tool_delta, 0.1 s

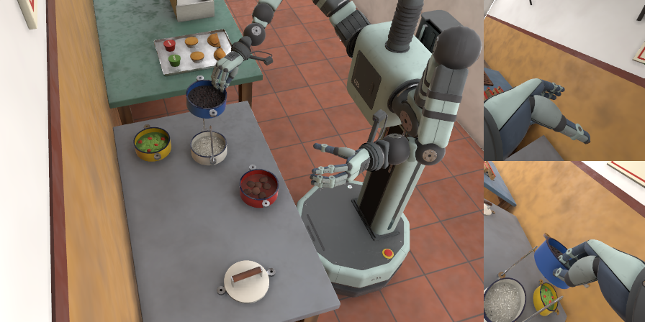R -60 905 1088, -33 86 -38, -56 -50 -65, 0, tips 13 31 104, 20 43 105, 3 42 103, -10 43 103. L 163 718 630, -99 -1 17, 16 21 96, 81, tips 13 10 103, 18 -89 104, 3 -89 105, -11 -90 102. Base. Camera 1158, 0 75 66, 100 0 0

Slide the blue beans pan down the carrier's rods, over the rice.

R500500498499500500500t497527486i497489495m501494496r501493496 L500500500500500500500 B500500500
